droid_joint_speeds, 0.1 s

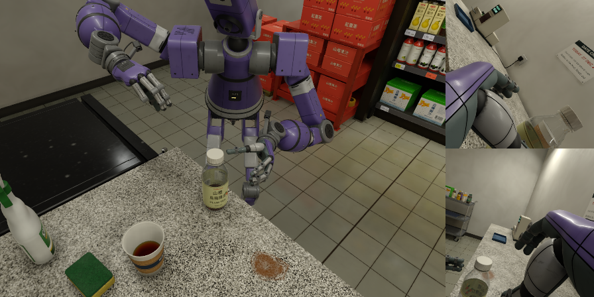R joints 28 124 7 115 11 24 122, 499 -192 281, 27 54 -80, 71 45 54, 62, tips 15 8 125, 24 85 126, 7 86 126, -10 40 66. L joints 46 32 -39 130 -27 -41 146, 526 20 120, 54 -84 8, -84 -54 -4, 96, tips 15 12 123, 21 -106 124, 4 -106 125, -13 -107 122. Torso joints 376. Camera 1120 -15 658, -77 -2 -64, -4 100 1

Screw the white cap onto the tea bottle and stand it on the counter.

done
